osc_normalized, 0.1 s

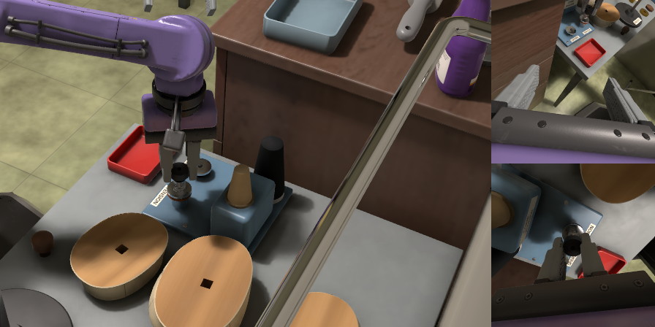R 559 88 82, 0 0 -100, -66 -75 0, 25. L 351 322 158, 58 -59 -56, -64 -76 14, 94. Camera 1088 -497 838, -42 59 -68, 78 62 6

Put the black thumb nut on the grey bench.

[0.000, 0.000, 0.000, -0.001, -0.001, 0.301, 1.00, 0.000, 0.000, 0.000, 0.000, 0.000, 0.000, -1.00]
